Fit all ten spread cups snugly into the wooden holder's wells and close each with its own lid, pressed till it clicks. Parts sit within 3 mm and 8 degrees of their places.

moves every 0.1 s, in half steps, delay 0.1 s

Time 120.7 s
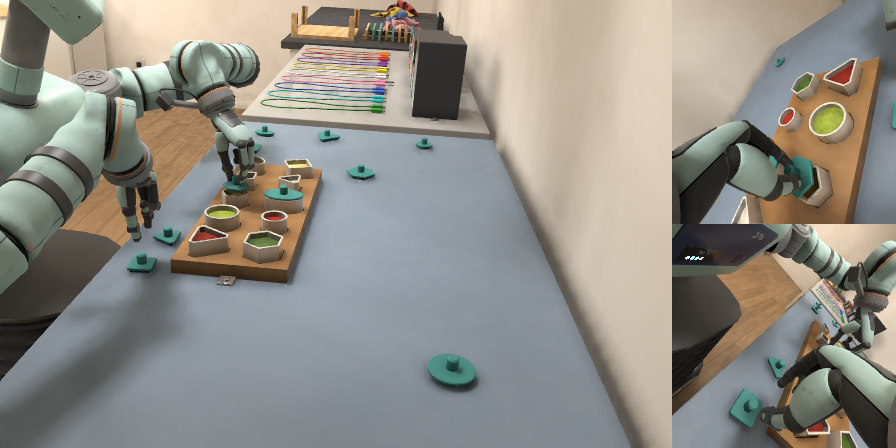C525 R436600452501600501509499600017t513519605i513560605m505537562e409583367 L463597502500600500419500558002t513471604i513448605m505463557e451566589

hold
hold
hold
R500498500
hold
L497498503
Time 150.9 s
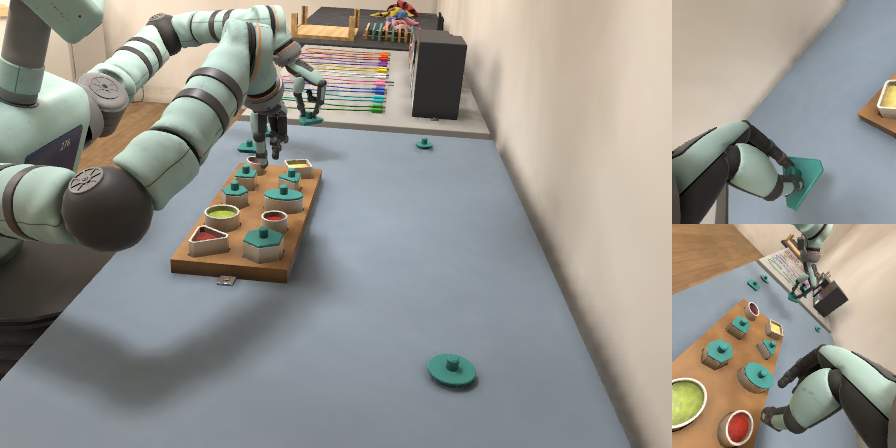C525 R479580480500600500535500594016t512519604i513560605m506536562e443569402 L490588580500600501401500512003t513473605i513451606m506463557e403557622

R480498394499504502500 L470496394500504500500e557522489
R480498394 L472498396498504499500
R480498394498502499500 L472496394498504501500
R480498394498504499500 L472496394498504501500
R482498395499504502500 L472498396500504500500
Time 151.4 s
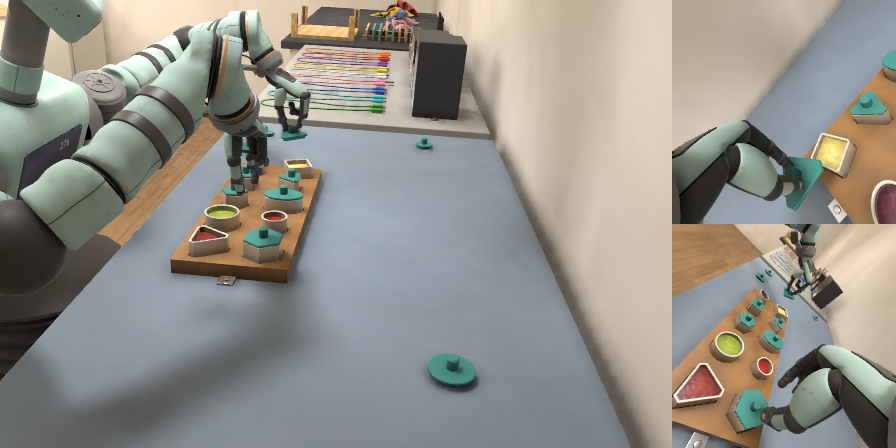C525 R474580452501600500538500593016t512519604i513560605m506536562e428570381 L483588551500600500401500515003t513473605i513451606m506463557e419562618

R482498395 L470498396500504500500
R480498396499502502500 L470496396498504501500
R480498396498504501500 L472496396498504501500
R480498396 L471498398500504500500
R481498399500502500500 L471498398500504500500
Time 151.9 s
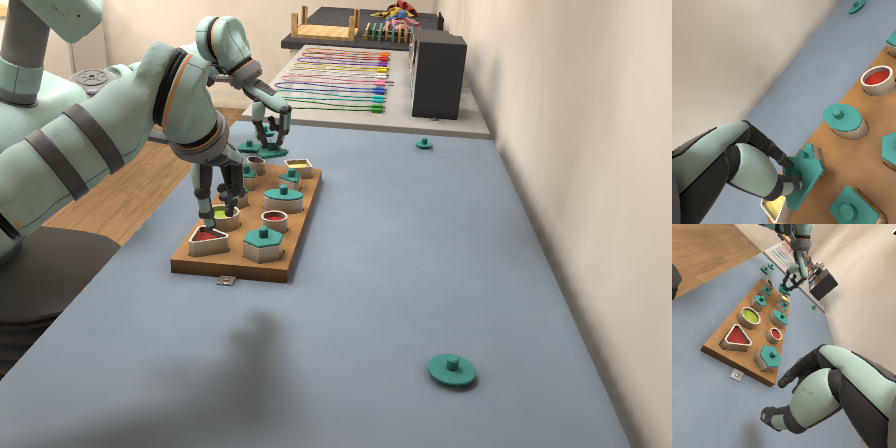C525 R469580423500600500540500591016t512519604i513560605m506536562e409569368 L475588523500600500402500519003t513473605i513451606m506463557e440562602

R485498416500504500500 L472496396498504499500
R488498440 L471496398498504499500
R491496466 L471498400498504499500e540486399
L471498400498504499500
L471498398498504499500
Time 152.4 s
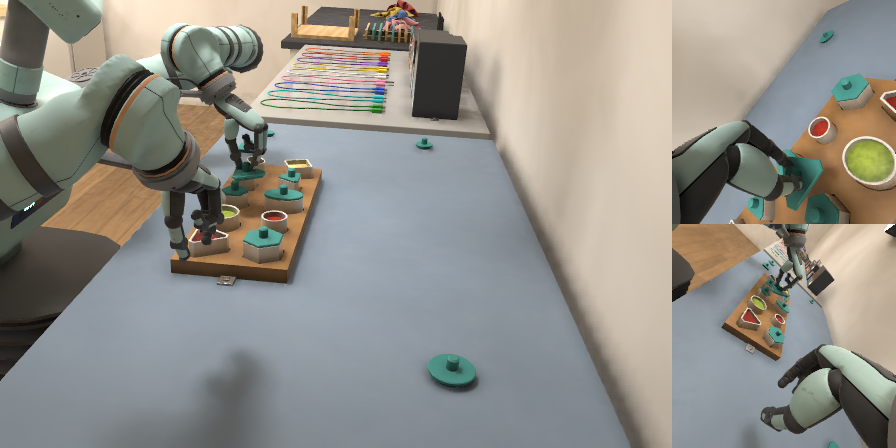C525 R466580406500600500542500591016t512519604i513560605m506536562e396566364 L467589491500600501402500522003t513473605i513451606m506463557e456553569

L471498400498504499500
L471508400498504501500e510502401
L472524402498504501500e508524398
L478532417498504499500
L484530441
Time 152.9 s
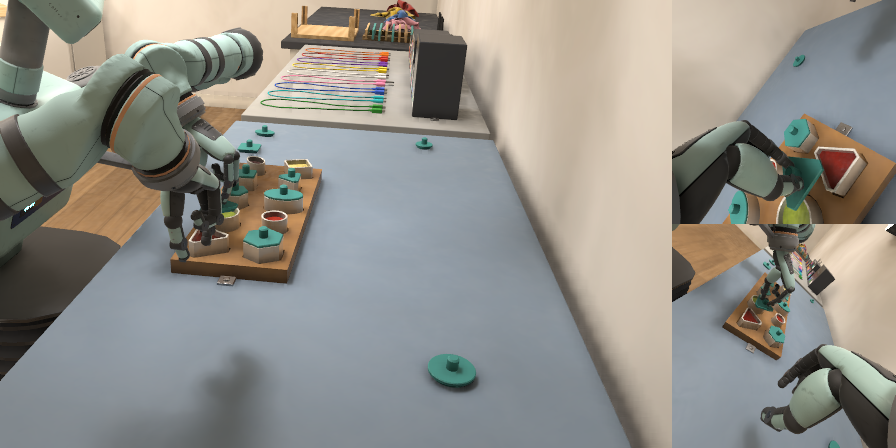C525 R466580406500600500542500591016t512519604i513560605m506536562e396566364 L460592466500600501403499525003t513473605i513451606m506463557e457552546

L488520469
L495506490
hold
hold
hold
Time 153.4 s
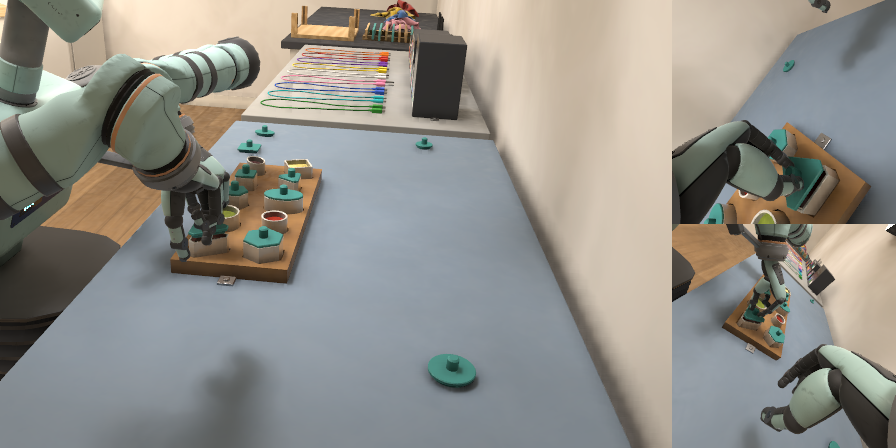C525 R466580406500600500542500591016t512519604i513560605m506536562e396566364 L459596459500600500403500526003t513473605i513451606m506463557e457554537

hold
L499496504
R497498503 L500498506
R496496505 L498498506
hold
L497496503
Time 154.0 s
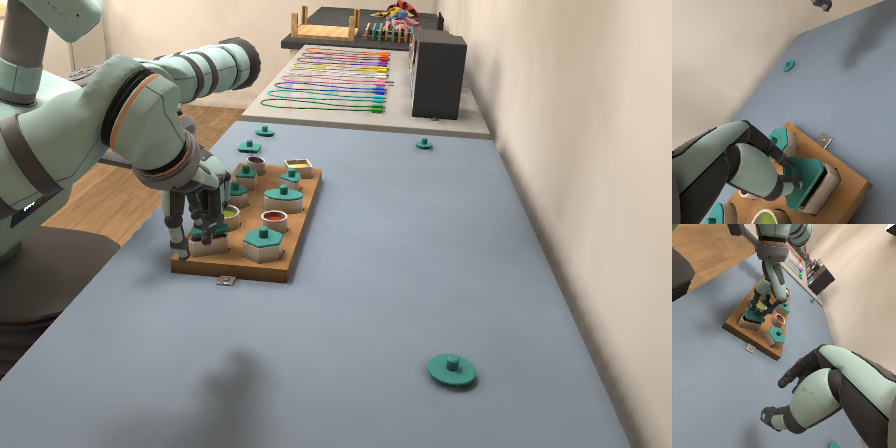C525 R466580406500600500542500591016t512519604i513560605m506536562e396566364 L459597460500600500403500526003t513473605i513451606m506463557e457555538

hold
R499498502
L499500502500502500500t502492498
L499502502500504500500
L497504503
L497506503
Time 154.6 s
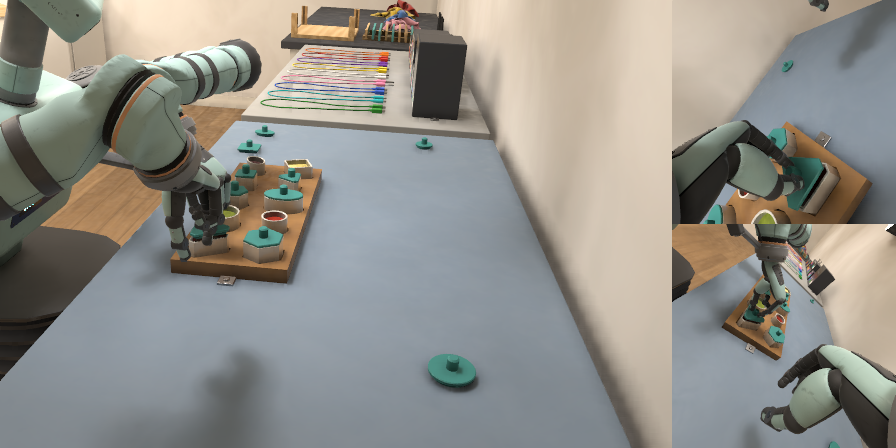C525 R466580406500600500542500591016t512519604i513560605m506536562e396566364 L459597460500600500404500528003t514473605i513451606m506463557e457555538

L498508501
L498508501
L497510503
L499514504
L499514502
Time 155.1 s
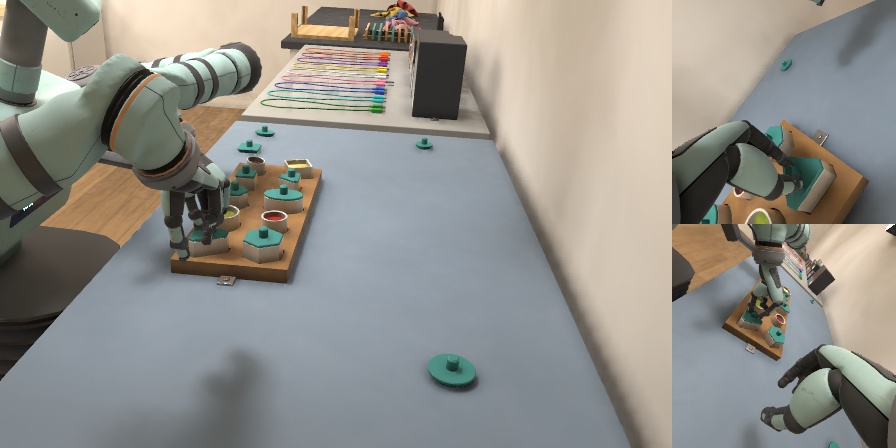C525 R466580406500600500542500591016t512519604i513560605m506536562e396566364 L459599460500600500404500528003t514473605i513451606m506463557e458557538

L499518502
L499522504t499493498i501508498
L499498502500500500500
hold
hold
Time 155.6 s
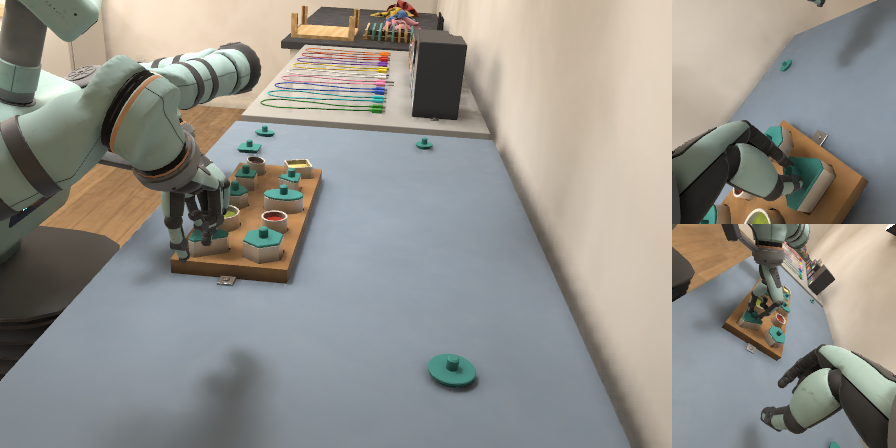C525 R467581406499600500542500591016t512519604i513560605m506536562e396566364 L459599459500600500404500528003t513474605i513452606m506463557e458557538

hold
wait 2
Lt501494499i501505499
L497496503t500498500i500502500
Lt500501500i500499500
L499496504t500502500
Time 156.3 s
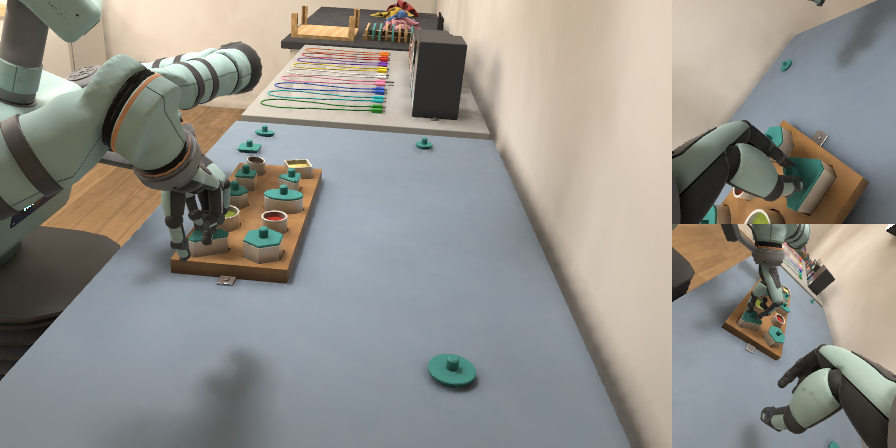C525 R466580406500600500542500591016t512519604i513560605m506536562e396566364 L459599460500600500404500527004t513474605i513450607m506463557e458556538

L498482508500498500500t500502499i500499499
L497468518500494500500t500503500i500498500
L498460543500486500500t500505499i499493499m500500501
L500462573500476500500t500508500i500489500m500501503
L500476594500470500500t500505499i500492499m500500504e489460568
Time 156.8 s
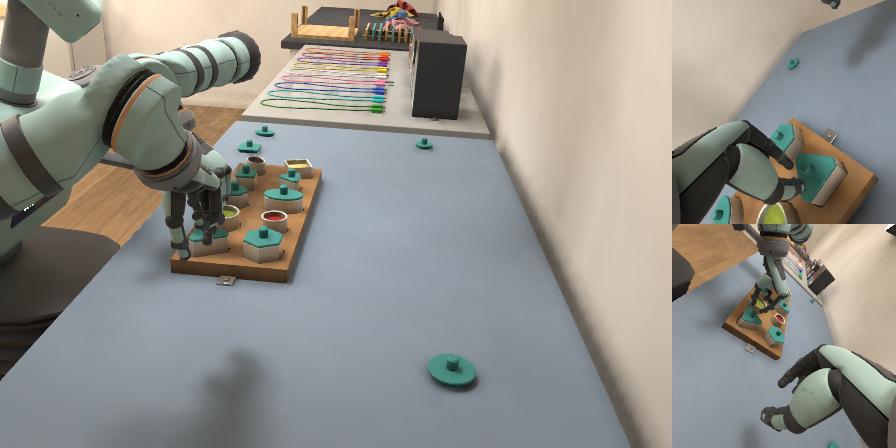C525 R466580406500600500542500591016t512519604i513560605m506536562e396566364 L459594464500600500403500522009t513477605i513448606m506463557e456551542

L501490606501466502500t500502500m499500504e487468580
L501496611501466502500e482472582
L501500611502466501500e478476583
L501496611502466501500m500500501e470476581
L499496612502466501500e466482582
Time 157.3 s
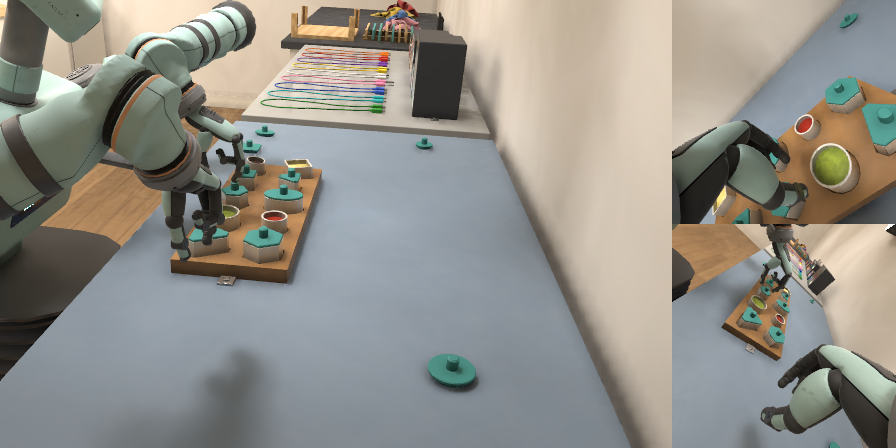C525 R466580406500600500542500591016t512519604i513560605m506536562e396566364 L459592492500600499400500492017t513482605i513440605m505464562e451541563

L499498612502466501500e463490585
L499498612502466501500e459496584
L501498613501464502500e455504583
L501496611502466501500
L501498611502466501500
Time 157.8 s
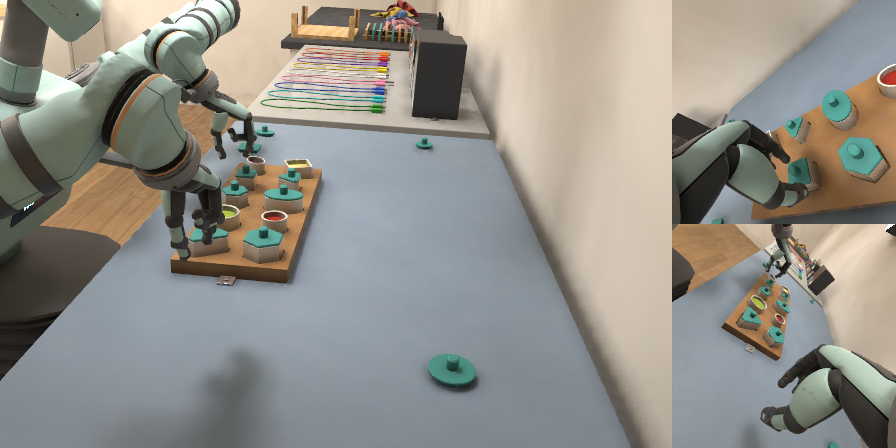C525 R466580406500600500542500591016t512519604i513560605m506536562e396566364 L460591522500600499408499461017t513482605i513440605m505464562e440538587

L501498613502466501500
L501498613502466501500
L499498612502466501500
L499498612502466501500
L501498611502466501500
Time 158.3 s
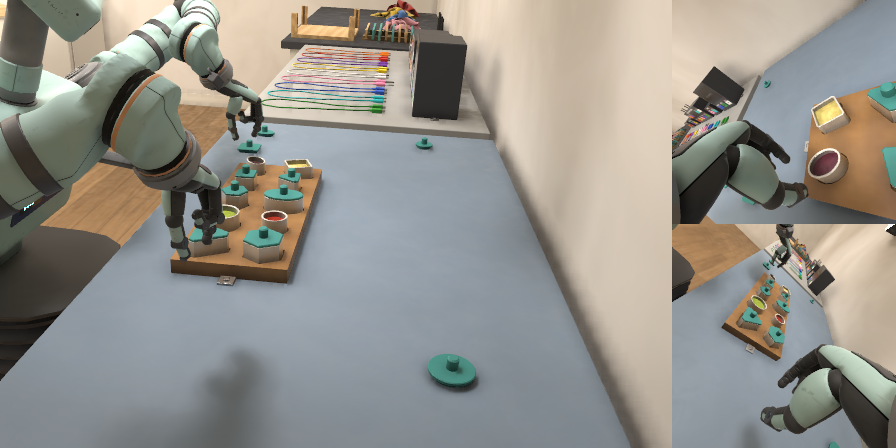C525 R466580406500600500542500591016t512519604i513560605m506536562e396566364 L460591552500600499424499435017t513482605i513440605m505464562e422543609

L501498611502466501500
L501498613502464501500
L501498613502464501500
L499498610502466501500
L499498610502466499500
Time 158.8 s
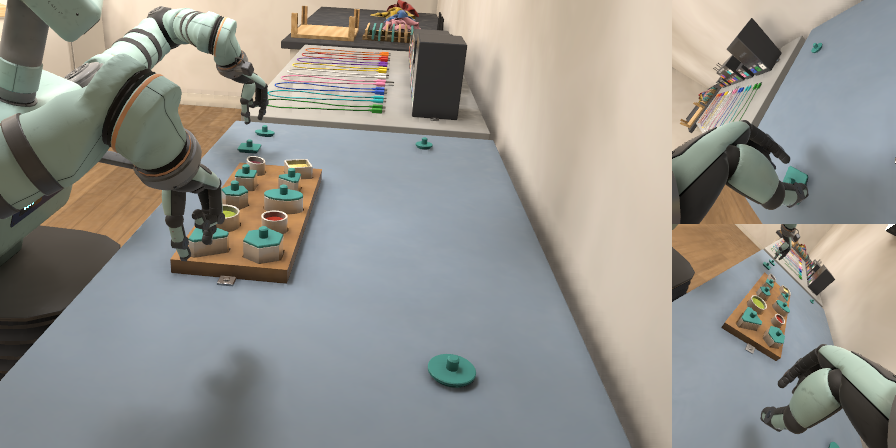C525 R466580406500600500542500591016t512519604i513560605m506536562e396566364 L461591582499600498449498414017t513482605i513440605m505464562e403554621

L501498613504466499500
L501506613502466501500
L500518608502466501500
L498536599502468499500e482518505
L498548585502472499500
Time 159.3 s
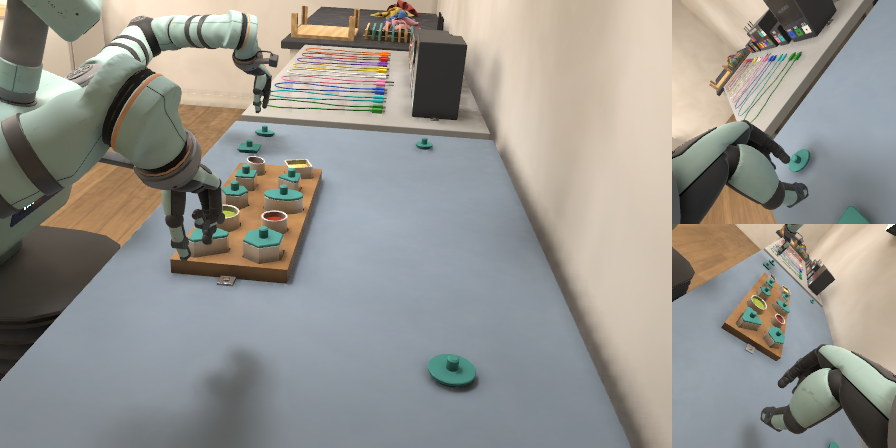C525 R466580406500600500542500591016t512519604i513560605m506536562e396566364 L462594612499600498479498402017t513482605i513440605m505464562e391560624

L499542554502482501500
L499528527502490501500
L499512510502496499500
L498502501
hold
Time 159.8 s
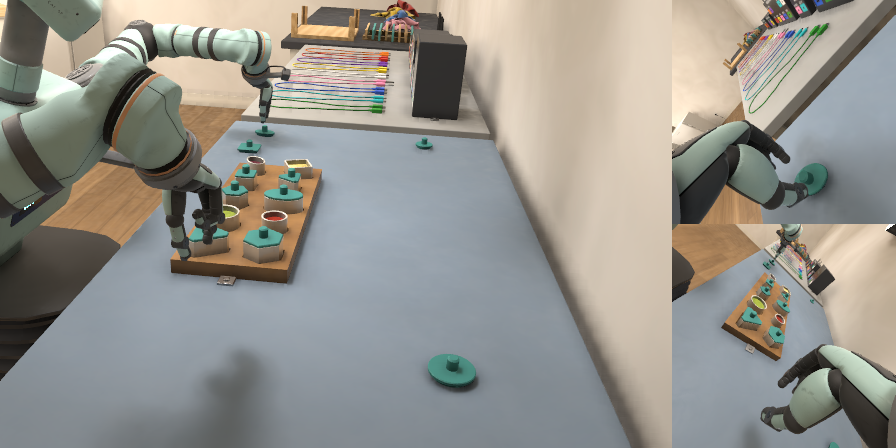C525 R466580406500600500542500591016t512519604i513560605m506536562e396566364 L462603625499600499494499400017t513482605i513440605m505464562e389562625

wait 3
L499496498
hold
hold
L496498499
hold
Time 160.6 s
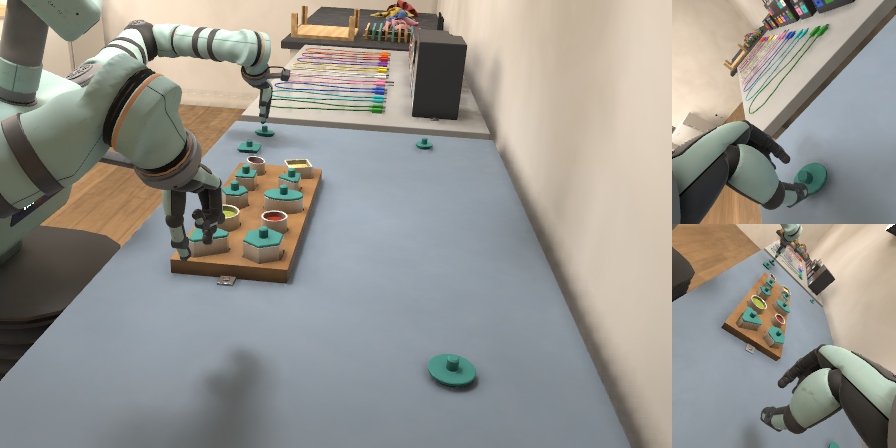C525 R466580406500600500542500591016t512519604i513560605m506536562e396566364 L462603624499600500493500400017t513482605i513440605m505464562e389562625

hold
L499510502
L500524506t500496500i500502500
L499526504t500494500i500504500
L498522501
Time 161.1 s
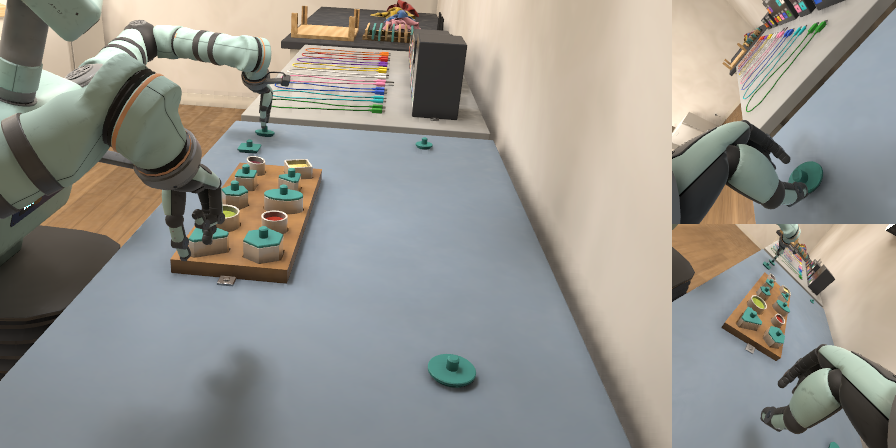C525 R466580406500600500542500591016t512519604i513560605m506536562e396566364 L462607625499600500494500400015t513480605i513441605m505464562e389562625

L498510499t500495500i500504500
L498500499t500496500i500504500
Lt500495500i500504500
Lt500495500i500504500
Lt499495500i500504500
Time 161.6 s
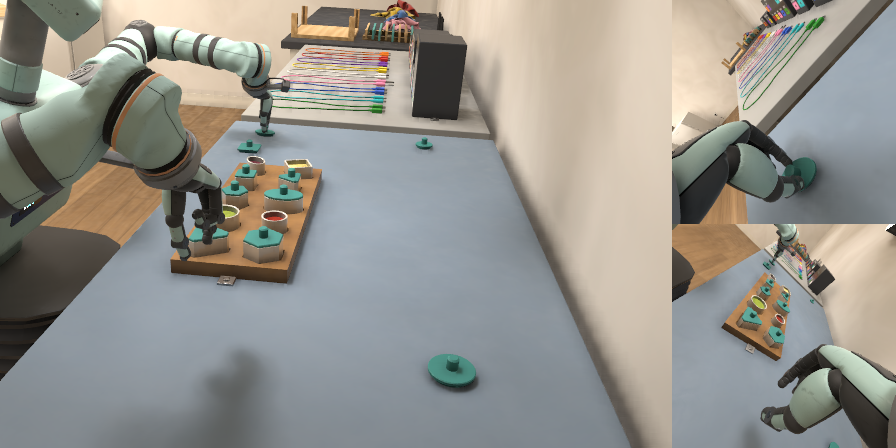C525 R466580406500600500542500591016t512519604i513560605m506536562e396566364 L462610625499600500493500400005t513473605i513446605m505464562e389562625

hold
Lt500496499i500504499m500500499
Lt501495498m500500498
L498496499t501493498i501507498m500500497
L498482499
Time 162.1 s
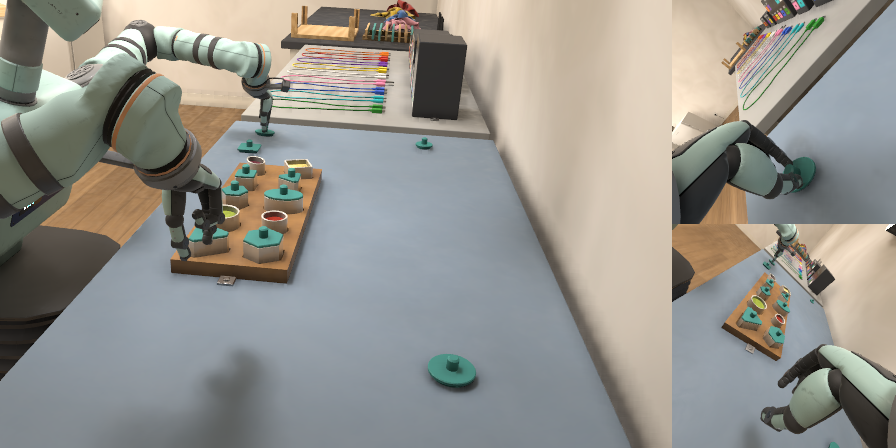C525 R466580406500600500542500591016t512519604i513560605m506536562e396566364 L462610625499600500494500400002t513470605i513448605m505463560e389562625

L499464498m500500497
L499444483500506500500
L500432465500512500500
L502434436500518500500
L502446413500524500500
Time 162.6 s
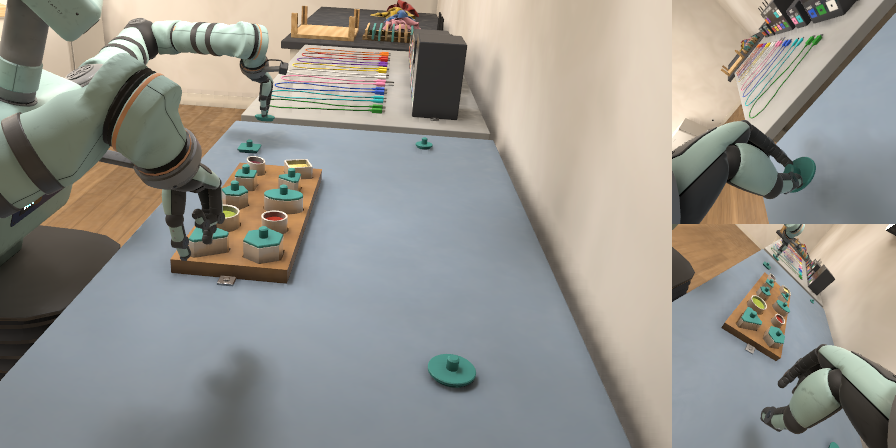C525 R466580407500600500542500591016t512519604i513560605m506536562e396566364 L462597619500600499487499401002t513470605i513448605m505463558e389561625

L503466403500526500500
R498498499 L504486399500526500500
L505496397500526500500
L502498399499526502500
L502498399498524501500
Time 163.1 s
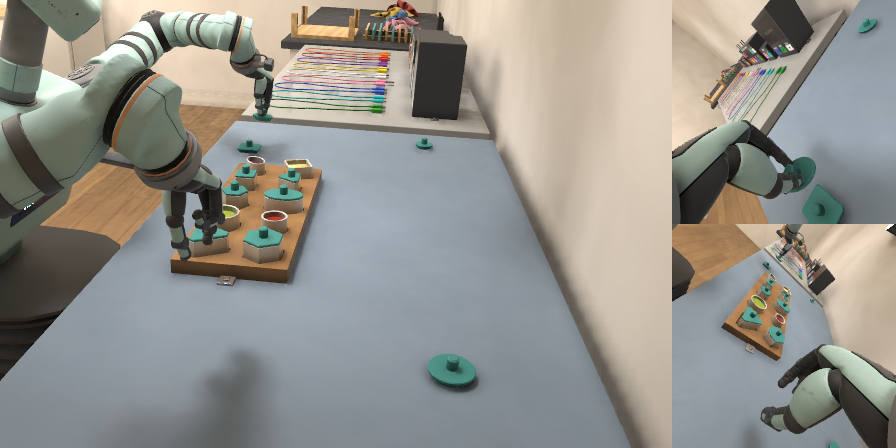C525 R466580406500600500542500591016t512519604i513560605m506536562e396566364 L464592590500600501461501408002t513470605i513448605m505463558e403555621

L502498399498524499500e563468470
L503498397498526499500
L503496397498526499500
L504498399498526501500e565460448
L504500401498526501500e558454442
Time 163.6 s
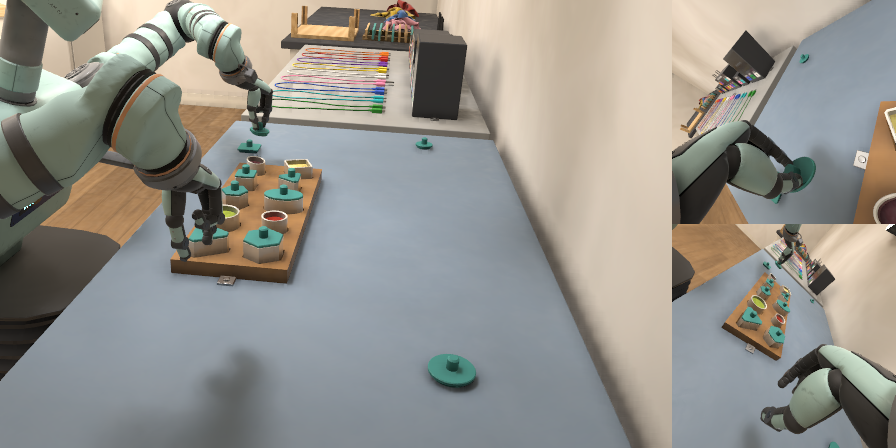C525 R466580406500600500542500591016t512519604i513560605m506536562e396566364 L465592565500600501443500418002t513470605i513448605m505463558e416547614

L501508409498526499500e554466443
L501516423498522499500
L501520452498514499500
L500518479498508499500
L497512495
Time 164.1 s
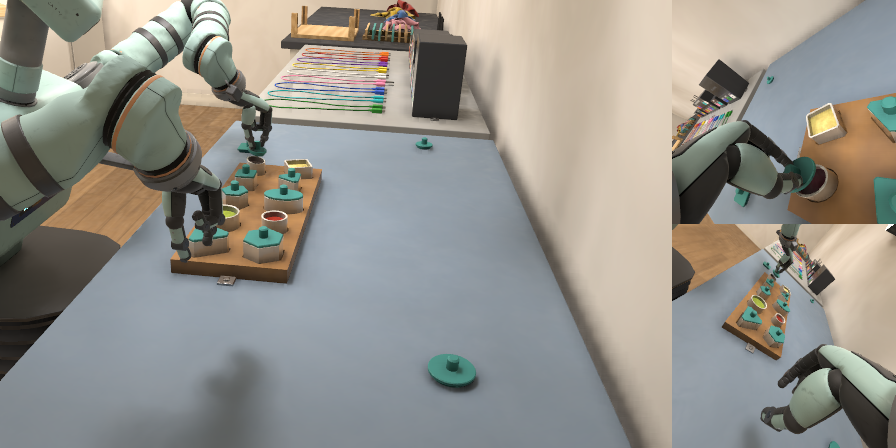C525 R467580406500600500542500591016t512519604i513560605m506536562e396566364 L466595545500600501429500430002t513470605i513448605m505463558e430540600

hold
hold
hold
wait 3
L499498504
hold
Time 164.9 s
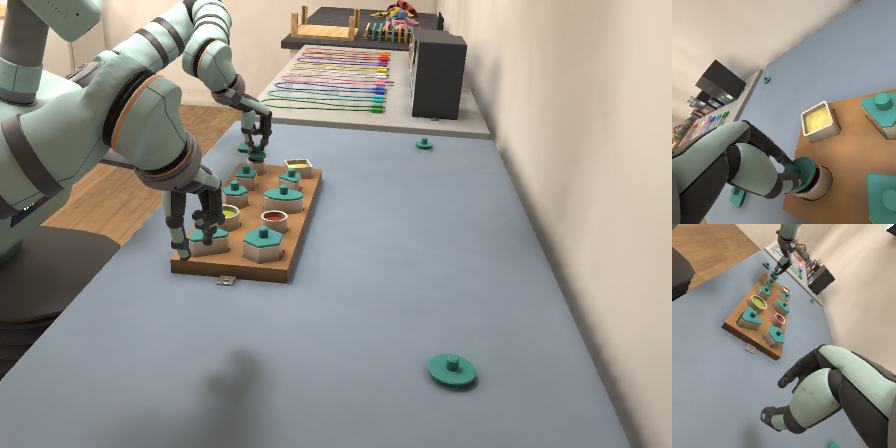C525 R466580406500600500542500591016t512519604i513560605m506536562e396566364 L466597545500600500428500431002t513470605i513448605m505463558e430540600

hold
hold
L496496501500504500500
L494496498502508501500
L494500498502508499500
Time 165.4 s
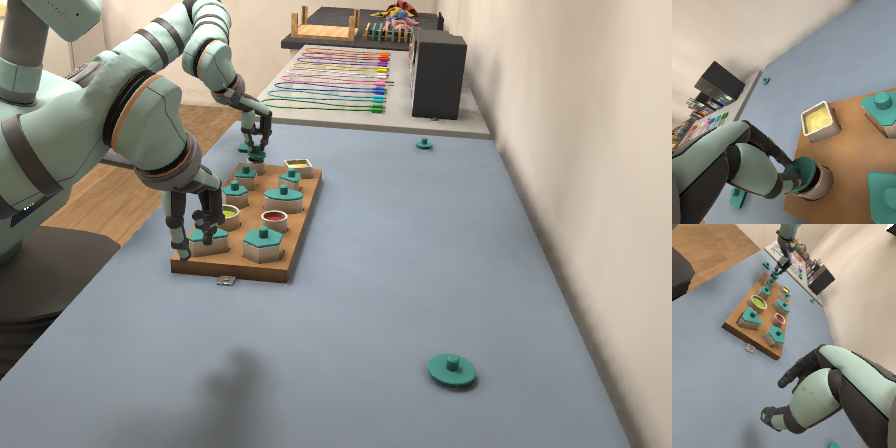C525 R466580406500600500542500591016t512519604i513560605m506536562e396566364 L466597545500600500426500432002t513470605i513448605m505463558e430541601

L496504501
L498506501
L498506501
L498506501
L498506501
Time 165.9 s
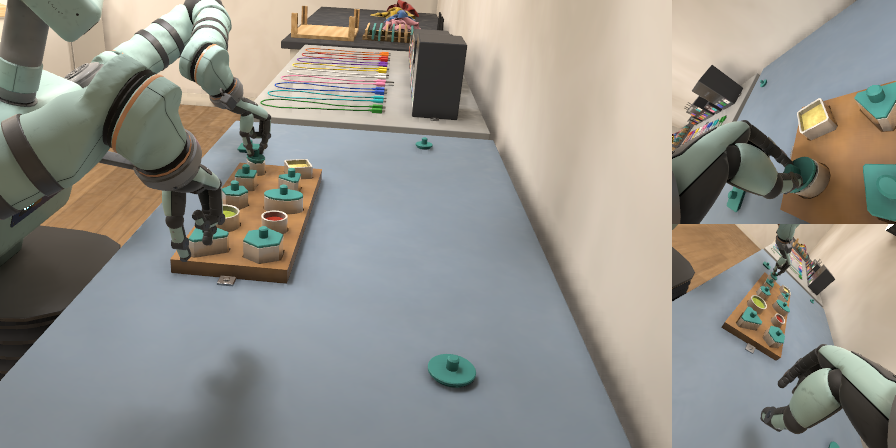C525 R466580406500600500542500591016t512519604i513560605m506536562e396566364 L466599545501600501425501434002t513470605i513448605m505463558e431541601

L498508501
L498510501
L498512501
L499516502
L499520502499500502500
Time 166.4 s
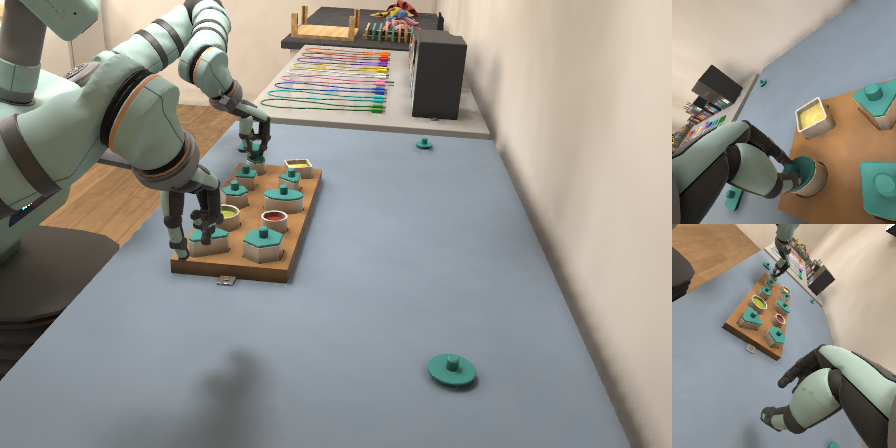C525 R466580406500600500542500591016t512519604i513560605m506536562e396566364 L466600545501600501425502434001t513470605i513448605m505463558e431542601

L501500502500500500500
L501498504
L499500504500500500500
Li501505499m500500499
hold
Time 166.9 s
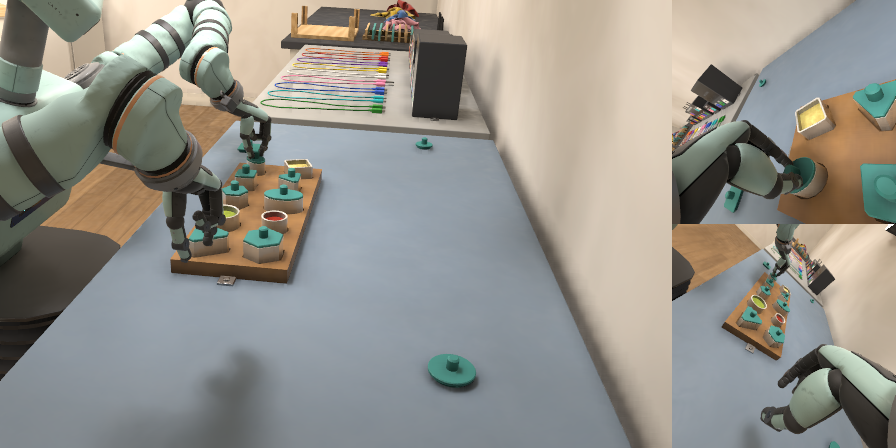C525 R467580406500600500542500591016t512519604i513560605m506536562e396566364 L466599545501600501425501434002t513471605i513448605m505464557e431542601

hold
L498498501t500494498i500505499
Lt500497499i500502499
Lt500501500i500500499
R498498501 L498494501t500501500i500499500
L498482501t500502500i500498500
L496470505t500502500i500498500
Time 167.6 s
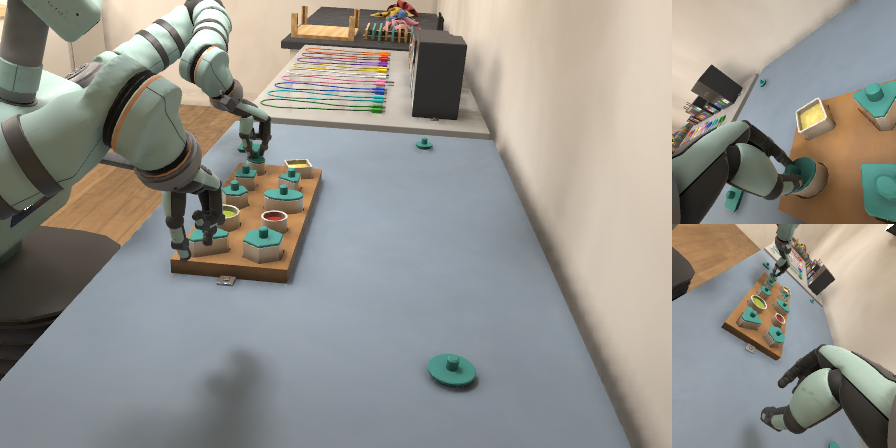C525 R467580406500600500542500591016t512519604i513560605m506536562e396566364 L466599545501600501425501434004t513472605i513447606m505463557e431542601

L495466517499496502500t500504500i500496500
L492470535499490502500t500509500i500493500m500500502
L487482561500484500500i500495500m500499503
L482492582500478500500m500499503
L480496592500476500500m500500504
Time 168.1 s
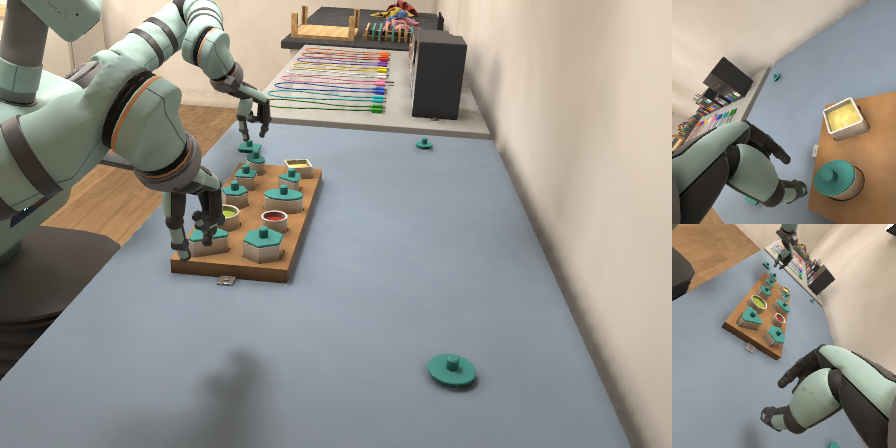C525 R466580406500600500542500591016t512519604i513560605m506536562e396566364 L464592555500600500431500428016t513480605i513440605m505463559e423541606

L479500596500476500500
L481504596500478500500
L481512594502478501500
L481530594502476501500i500501500
L480546590502476501500
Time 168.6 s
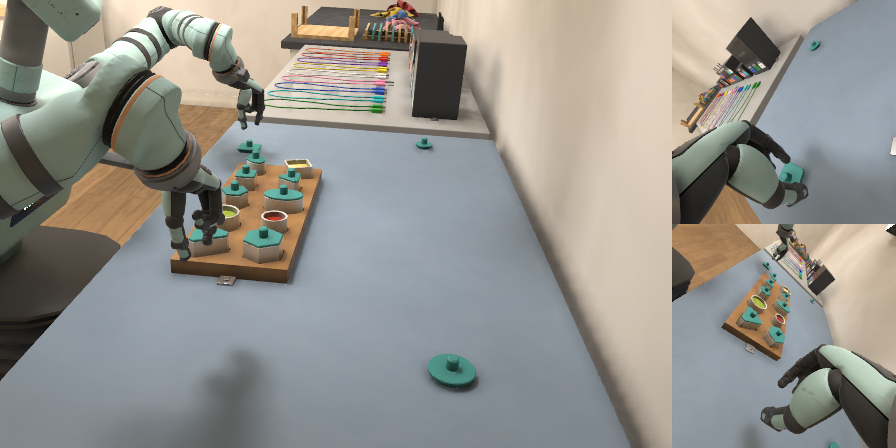C525 R466580406500600500542500591016t512519604i513560605m506536562e396566364 L459595581500600499448499415017t513481605i513440605m505463562e404553620

L484542570502482501500
L489528545502486501500
L494514521
hold
hold
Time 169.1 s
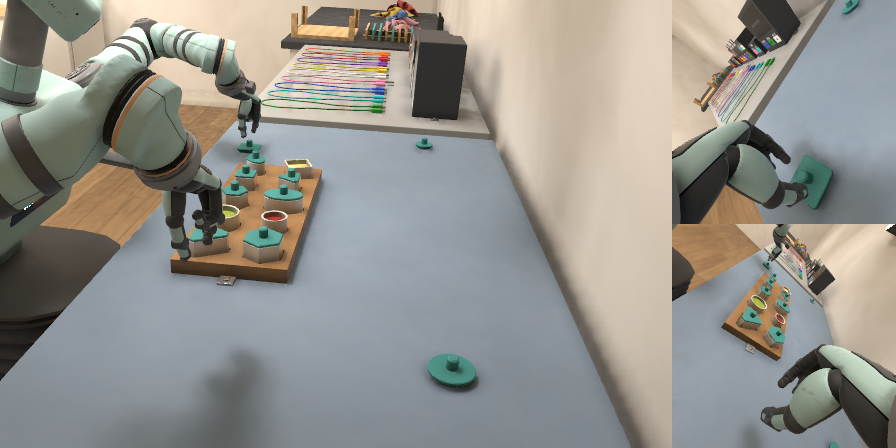C525 R466580406500600500542500591016t512519604i513560605m506536562e396566364 L456603594499600500460499409017t513481605i513440605m505463562e393560625

hold
L498496501
L499498502
L501510502
L501524502t500496500i500503500
L499526502t500493500i500505500
